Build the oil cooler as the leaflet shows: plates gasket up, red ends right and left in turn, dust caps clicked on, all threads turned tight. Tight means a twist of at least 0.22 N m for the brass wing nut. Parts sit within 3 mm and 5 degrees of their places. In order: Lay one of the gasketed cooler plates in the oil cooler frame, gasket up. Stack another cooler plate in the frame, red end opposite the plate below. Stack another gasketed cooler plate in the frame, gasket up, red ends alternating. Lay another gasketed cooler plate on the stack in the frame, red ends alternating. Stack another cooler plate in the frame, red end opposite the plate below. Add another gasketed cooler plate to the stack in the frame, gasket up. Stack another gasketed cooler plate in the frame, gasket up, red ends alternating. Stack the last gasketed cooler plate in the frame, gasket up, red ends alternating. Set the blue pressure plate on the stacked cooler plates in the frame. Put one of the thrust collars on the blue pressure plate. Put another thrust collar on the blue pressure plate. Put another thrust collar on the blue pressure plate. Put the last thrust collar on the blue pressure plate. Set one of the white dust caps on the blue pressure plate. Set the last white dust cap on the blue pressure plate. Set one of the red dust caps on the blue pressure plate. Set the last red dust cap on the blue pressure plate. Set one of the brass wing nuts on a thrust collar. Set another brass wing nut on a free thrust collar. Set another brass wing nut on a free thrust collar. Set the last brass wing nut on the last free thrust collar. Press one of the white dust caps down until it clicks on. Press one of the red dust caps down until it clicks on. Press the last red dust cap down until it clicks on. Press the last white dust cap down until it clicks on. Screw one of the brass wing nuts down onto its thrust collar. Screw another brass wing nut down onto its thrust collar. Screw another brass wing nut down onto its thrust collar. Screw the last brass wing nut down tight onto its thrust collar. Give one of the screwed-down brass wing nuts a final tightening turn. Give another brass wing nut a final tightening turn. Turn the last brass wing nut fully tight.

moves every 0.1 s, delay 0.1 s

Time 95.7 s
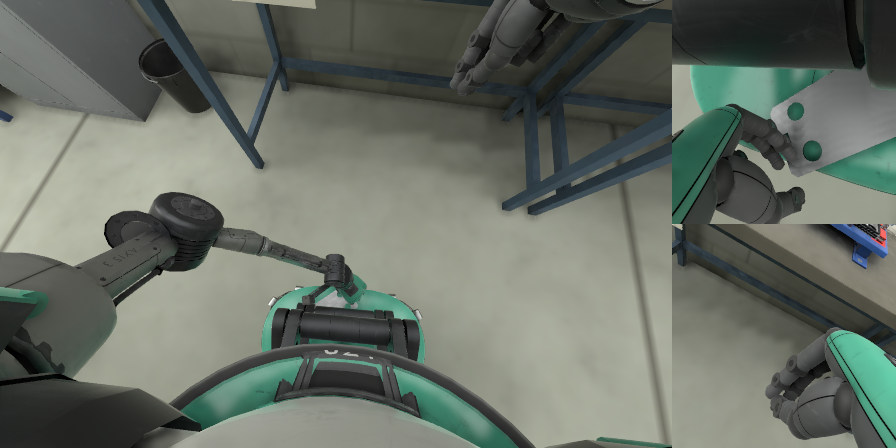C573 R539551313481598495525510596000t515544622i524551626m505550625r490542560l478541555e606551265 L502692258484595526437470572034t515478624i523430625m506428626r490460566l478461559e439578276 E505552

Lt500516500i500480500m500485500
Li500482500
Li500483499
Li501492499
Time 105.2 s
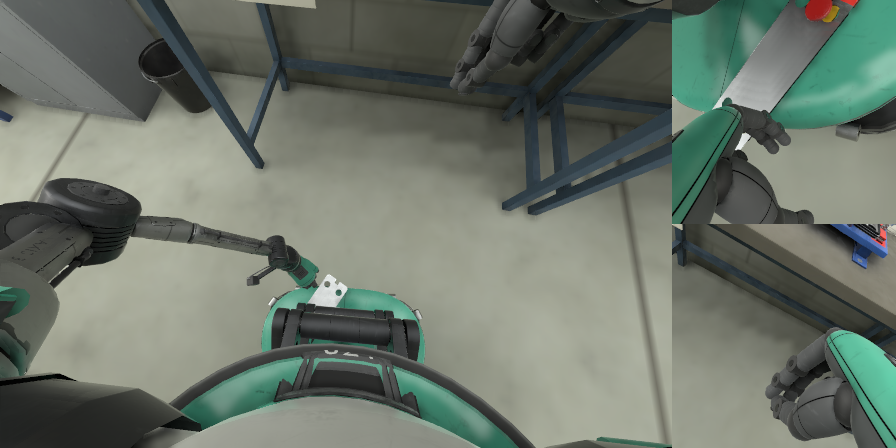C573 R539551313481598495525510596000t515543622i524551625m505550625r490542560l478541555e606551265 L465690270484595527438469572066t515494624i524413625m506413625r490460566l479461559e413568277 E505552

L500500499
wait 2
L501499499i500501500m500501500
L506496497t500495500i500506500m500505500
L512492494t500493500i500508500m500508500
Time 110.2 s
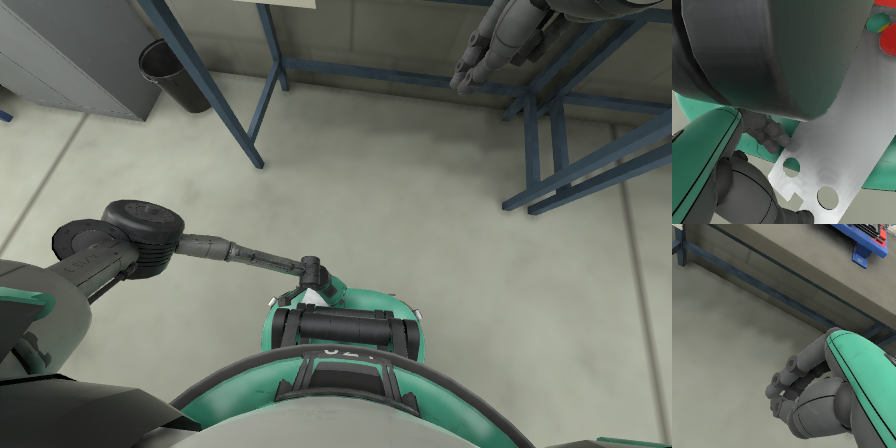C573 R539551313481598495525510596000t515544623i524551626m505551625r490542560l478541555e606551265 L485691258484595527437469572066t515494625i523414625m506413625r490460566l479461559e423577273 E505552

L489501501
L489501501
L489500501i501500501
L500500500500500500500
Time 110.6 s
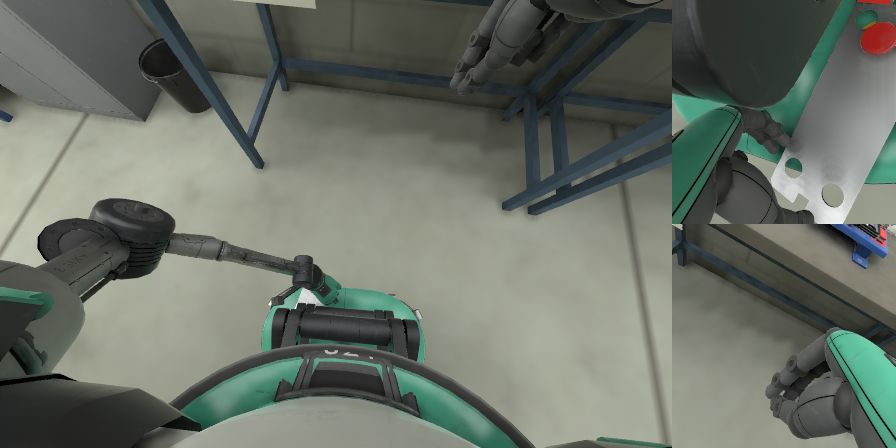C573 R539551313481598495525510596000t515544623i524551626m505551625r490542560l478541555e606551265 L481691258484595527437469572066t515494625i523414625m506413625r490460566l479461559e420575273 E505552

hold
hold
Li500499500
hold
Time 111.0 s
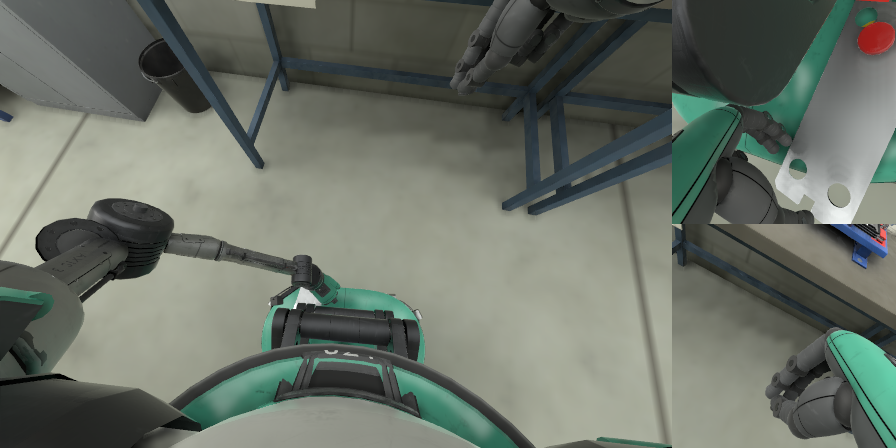C573 R539551313481598495525510596000t515544623i524551626m505551625r490542560l478541555e606551265 L482691258484595527437469572066t515494625i524413626m506413625r490460566l479461559e421576273 E505552

hold
L499499501
L496499503
L493500505
L493500505
L492500505i499501500
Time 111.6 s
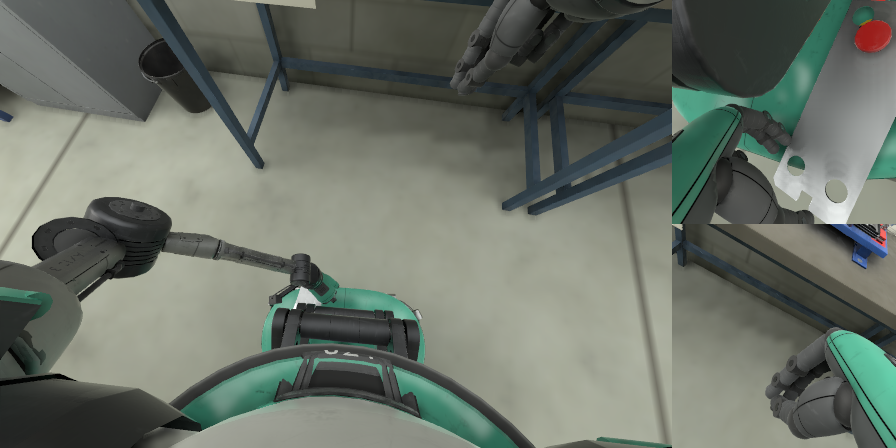C573 R539551313481598495525510596000t515544623i524551626m505551625r490542560l478541555e606551265 L480691259485595527437470572067t515494625i524412626m506413625r490460566l479461559e420575274 E505552

L493500505
L493500505
L493501505i500502499
L492501505i500503499
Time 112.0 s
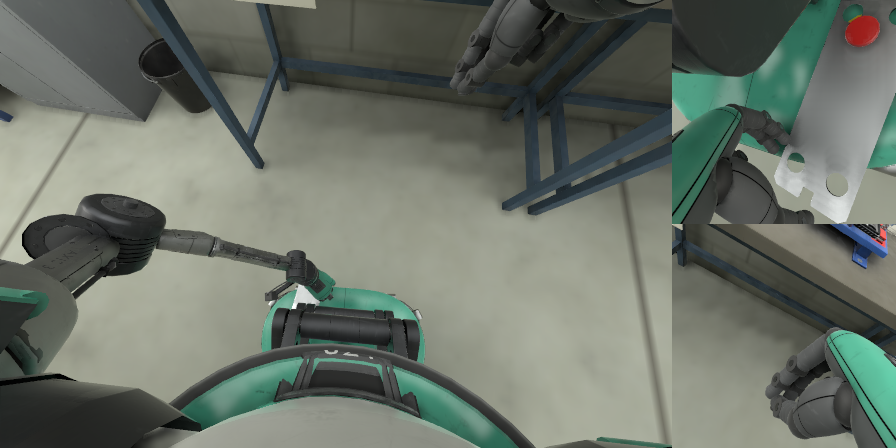C573 R539551313481598495525510596000t515544623i524551626m505551625r490542560l478541555e606551265 L477691262485595527437470572067t515494625i523411626m506413625r490460566l479461559e418573274 E505552

L492501505
L492500505i500503500
L493500505
L493500505i501502501
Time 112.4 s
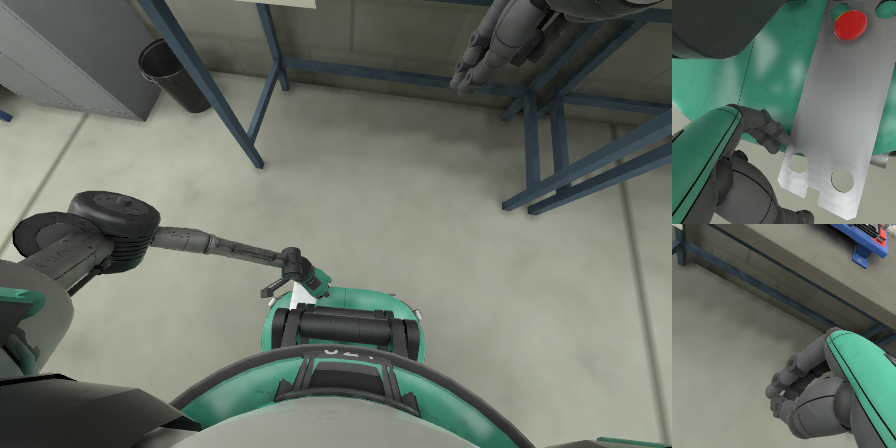C573 R539551313481598495525510596000t515544623i524551626m505551625r490542560l478541555e606551265 L474691263484595527437470572066t515494625i523413625m506413625r490460566l479461559e417572275 E505552

L493500504
L492500504
L492500504
L492500504i500501500
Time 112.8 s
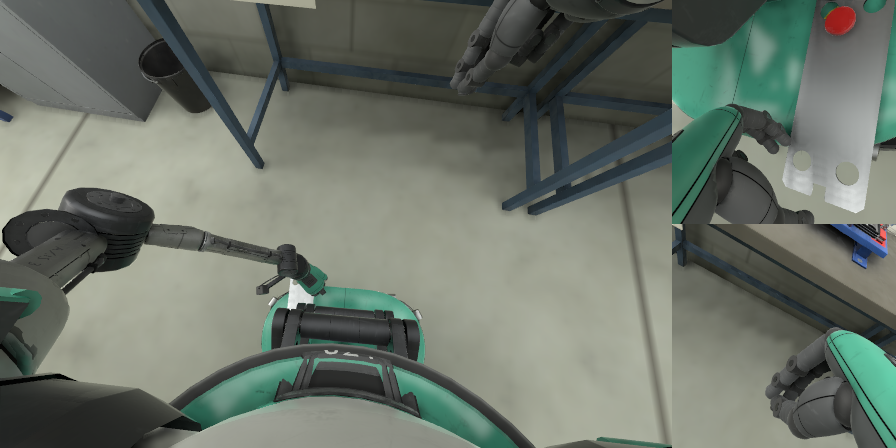C573 R539551313481598495525510596000t515544623i524551626m505551625r490542560l478541555e606551265 L471691265485595527437470572066t515494625i524413625m506413625r490460566l479461559e415571275 E505552

L493500503
L492500504
L492500504
L492500504
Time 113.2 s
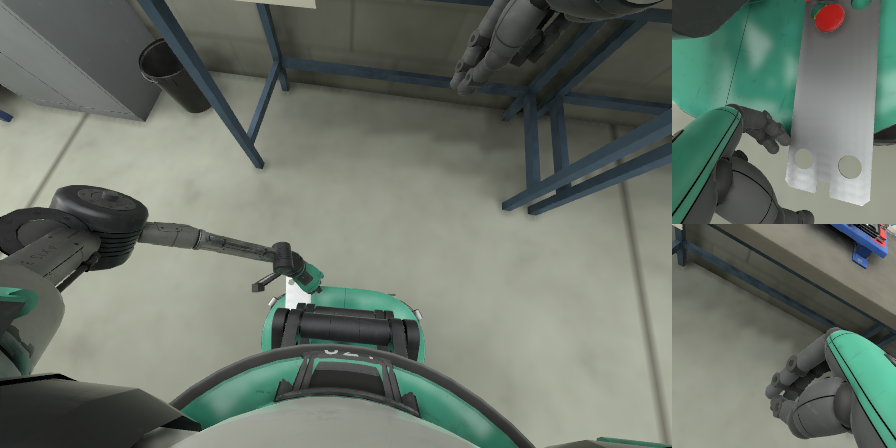C573 R539551313481598495525510596000t515544623i524551626m505551625r490542560l478541555e606551265 L468691267484595527437470572066t515494625i524413625m506413625r490460566l479461559e414570276 E505552

L500500500i501500500
hold
hold
Li499499500
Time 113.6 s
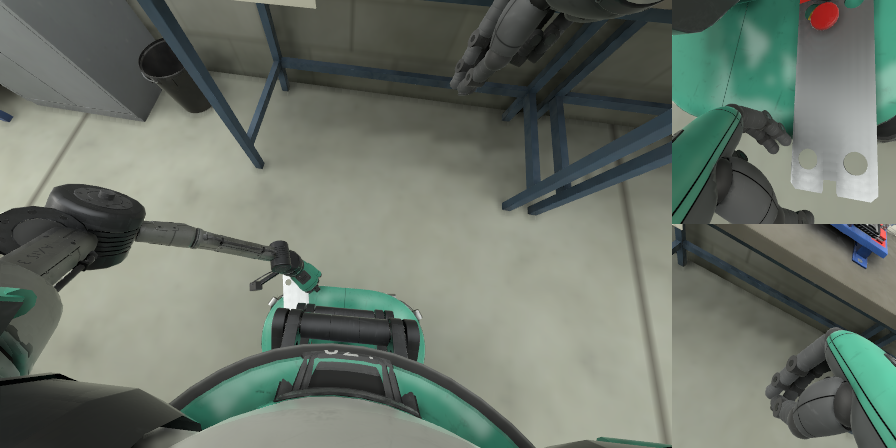C573 R539551313481598495525510596000t515544623i524551626m505551625r490542560l478541555e606551265 L467691267484595527437469572066t515494625i524413625m506413625r490460566l479461559e414570276 E505552

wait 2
Le496503494
L501499499e491507484
Le488510477
Le489511474
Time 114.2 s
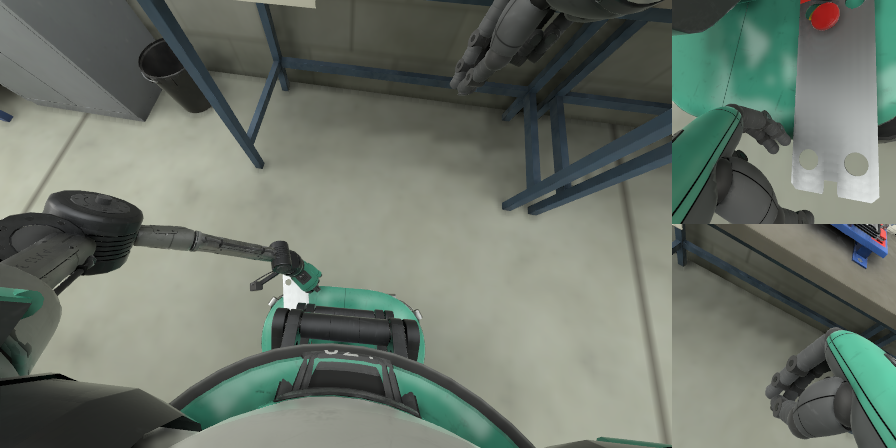C573 R539551313481598495525510596000t515544623i524551626m505551625r490542560l478541555e606551265 L468691267484595527437470572066t515494625i523413625m506413625r490460566l479461559e411572270 E505552

L500500500e491512474
L500500501e493511473
L501500500e495511473
Le496510473
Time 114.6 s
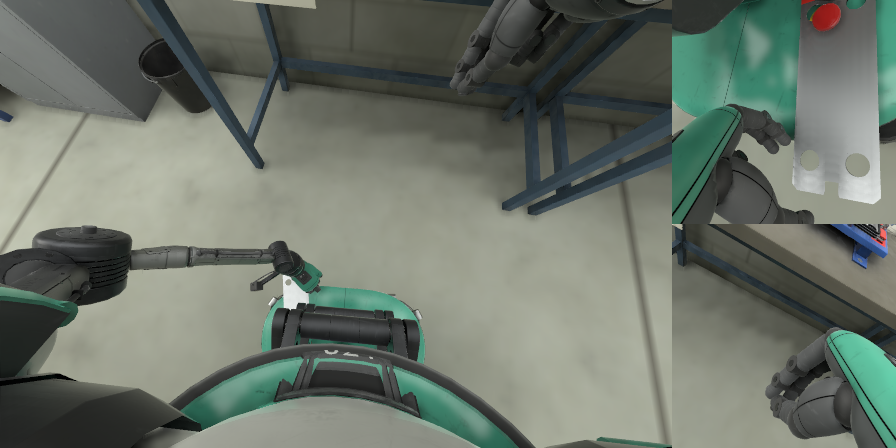C573 R539551313481598495525510596000t515544623i524551626m505551625r490542560l478541555e606551265 L468691267484595526437470572066t515494625i523413625m506413625r490460566l479461559e407577259 E505552

L501500500e498511473
Le500510473
Le502510472
Le504509472
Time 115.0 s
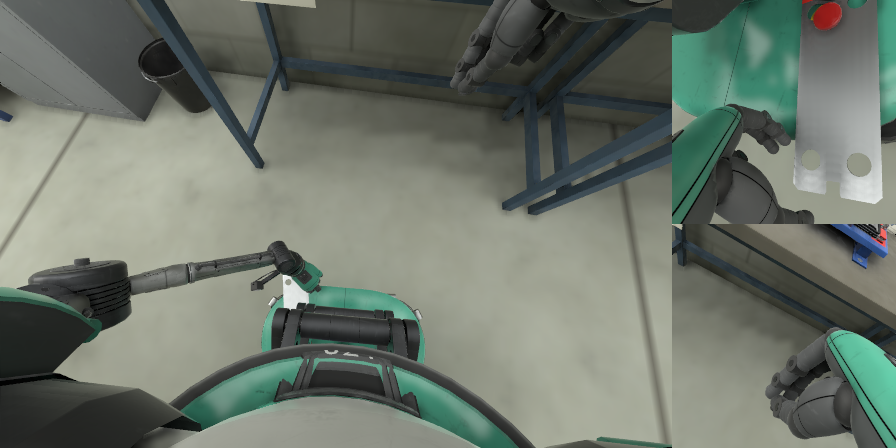C573 R539551313481598495525510596000t515544623i524551626m505551625r490542560l478541555e606551265 L468691267484595526437470572066t515494625i523413625m506413625r490460566l479461559e407581248 E505552

L501500500e507509472
L501500501501500500500e509509471
Le511509471
L499499500e510507475
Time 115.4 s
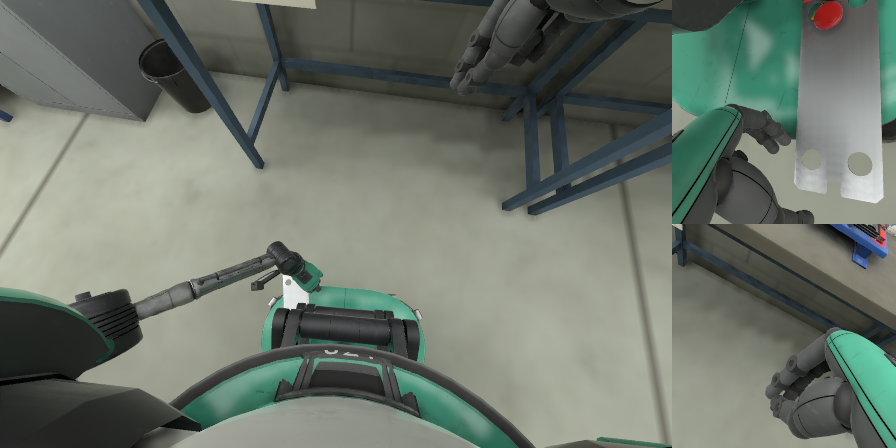C573 R539551313481598495525510596000t515544623i524551626m505551625r490542560l478541555e606551265 L468691267484595526437470572066t515494625i523413625m506413625r490460566l479461559e411585236 E505552

L496499502e505503486
L493500503
L492500504
L492500503
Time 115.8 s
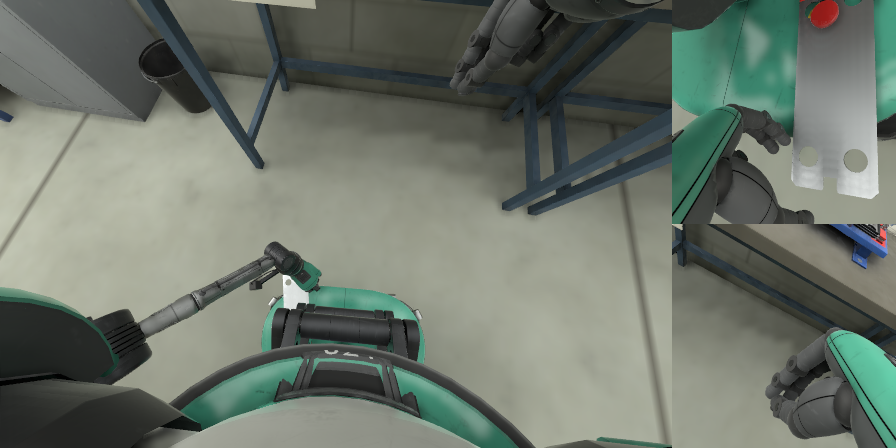C573 R539551313481598495525510596000t515544623i524551626m505551625r490542560l478541555e606551265 L465691268484595527437470572066t515494625i523413625m506413625r490460566l479461559e411585233 E505552

L492500504
L491500504
L500500500
Li501502500
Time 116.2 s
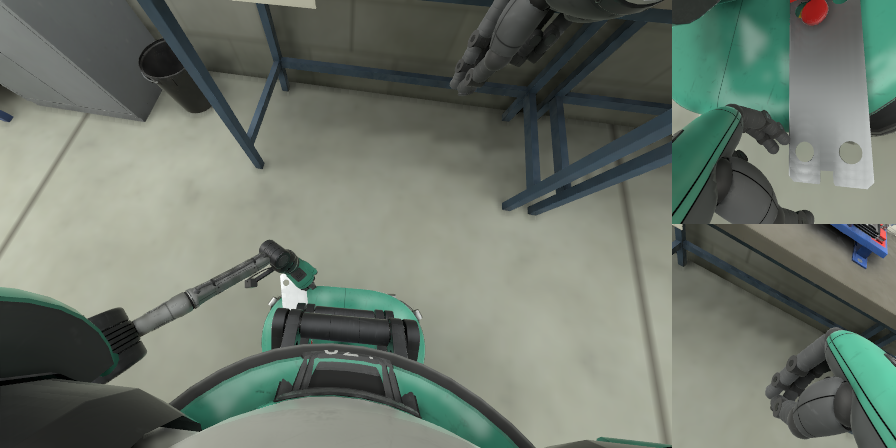C573 R539551313481598495525510596000t515544623i524551626m505551625r490542560l478541555e606551265 L462691269484595527437470572067t515494625i523412625m506413625r490460566l479461559e410585233 E505552

hold
hold
Li500499500
Li500499500
L500493500
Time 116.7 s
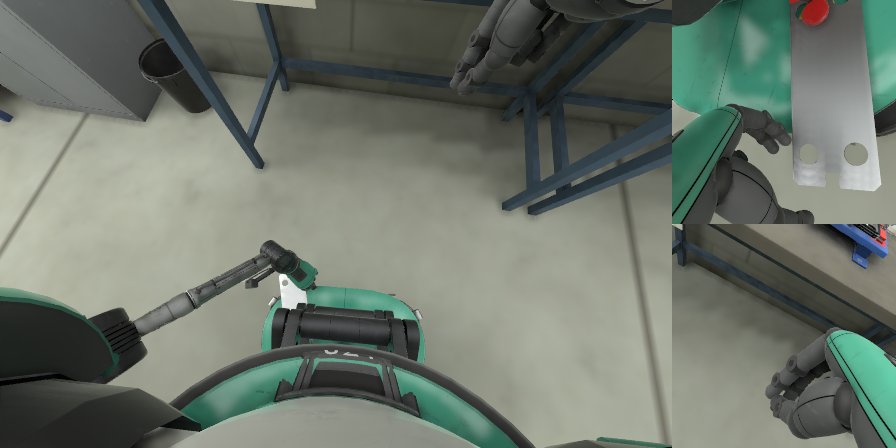C573 R539551313481598495525510596000t515544623i524551626m505551625r490542560l478541555e606551265 L464691269484595527437469572066t515494625i524413625m506413625r490460566l479461559e411585233 E505552

L500484500t500501500i500501500m500501500
L498480502500495500500t500499500
L494480504500487500500t500493500i499504500m500504499r500500499l500500499
L489481508500477501500t500496500i500503500m500503500r500500501l500500501
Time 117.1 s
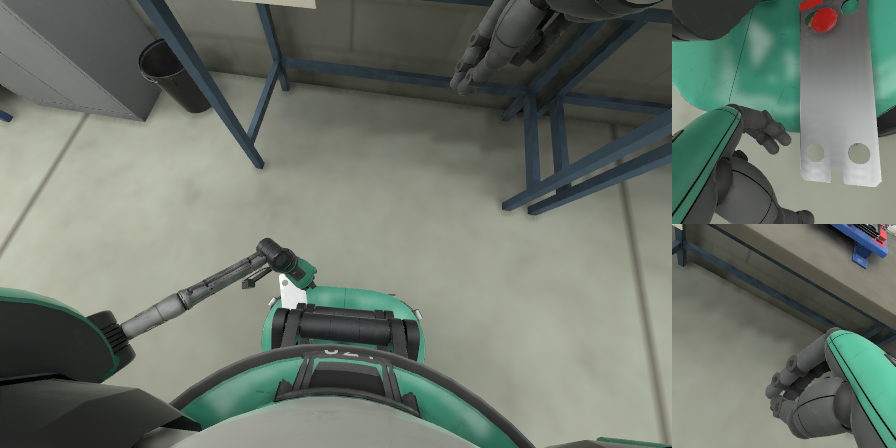C573 R539551313481598495525510596000t515544623i524551626m505551625r490542560l478541555e606551265 L462684269482595525432469566064t515493625i524414625m506414625r490460566l479461559e406582231 E505552

L485483513500467502500t500499500i500502500m500502500r500500501l500500501
L482484515500461502500t500495500i500505500m500504500r500500499l500500499
Rt499501500 L481485515500459501500t500500499i500501500m500501500r499500500l500501500
L480486515499459502500t500495500i500503500m500503500r500500499l500500499e498495478
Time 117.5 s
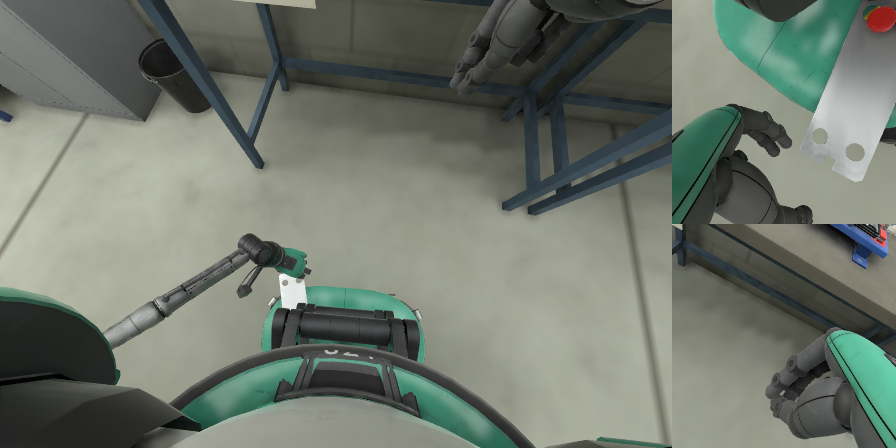C573 R539551313481598495525510596000t515544623i524551626m505551625r490542560l478541555e606551265 L455677275470594513408468523055t515488625i524418625m506418625r490460565l479461559e401579225 E505552

L480489513498459503500t500499500i500502500m500502500r500500501l500500501
L480491511497459504500t500498500i500501500m500501500
L480494510496459504500t500493500i500504500m500503500r500500499l500500499
L479496508495459504500t500498500i500503500r500499500l501500500
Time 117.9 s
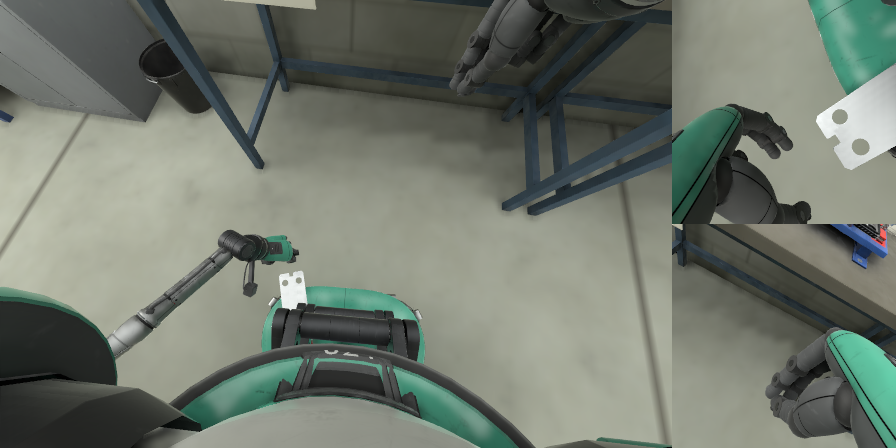C573 R539551313481598495525510596000t515544623i524551626m505551625r490542560l478541555e606551265 L446673279465593488413463469051t515485624i524420625m506420625r490460566l478461559e404579217 E505552

L479498506494459505500t500496500r500500499
L479500505493460505500t500501500r500500501l500500501
L479501504493460505500e521510491
L479503502492460505500e522511493
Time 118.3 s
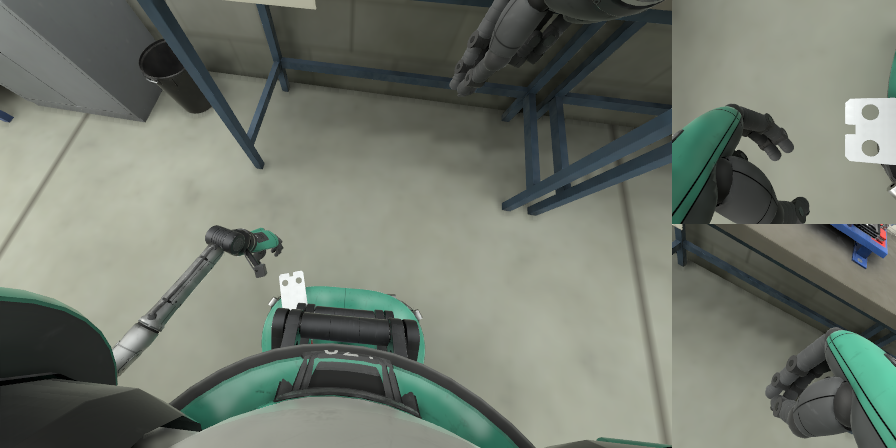C573 R539551313481598495525510596000t515544623i524551626m505551625r490542560l478541555e606551265 L438672280472589464441455433046t515483624i524422625m506422625r490460566l479461559e408581213 E505552

L479504501491460504500e521510498
L479504501490461503500
L481505499490461502500
L484508496489461500500
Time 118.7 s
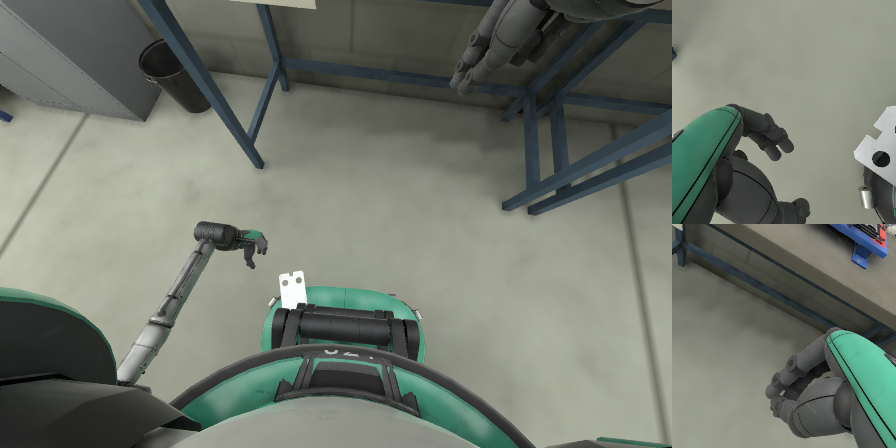C573 R539551313481598495525510596000t515544623i524551626m505551625r490542560l478541555e606551265 L430674279496582442488442419047t515484624i524422625m506422625r490460566l478461560e417585212 E505552

L486509494488462498500
L489511491488463495500
L492514488487463493500
L495516484486464490500
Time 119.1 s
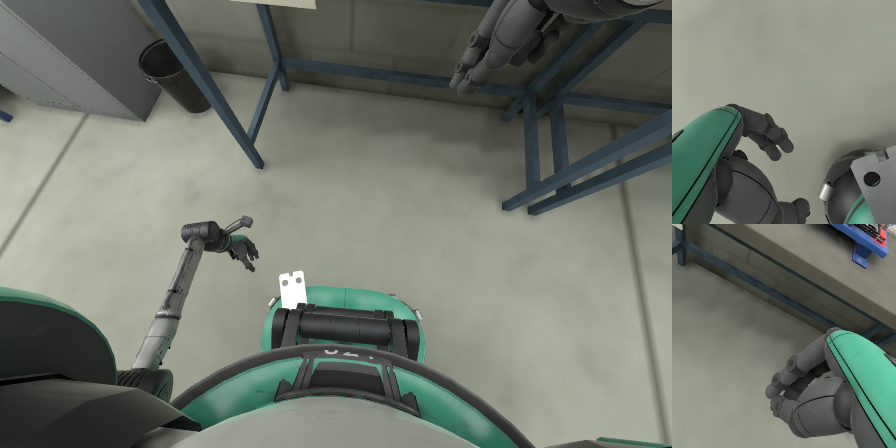C573 R539551313481598495525510596000t515544623i524551626m505551625r490542560l478541555e606551265 L426678275540568438530427439047t515484624i524422625m506422625r490460566l478461560e424589215 E505552

L499518481486464488500e505503508
L501520479487465487500e499502507
L502521478487465487500e500502508
L505519481489470488500e500501507
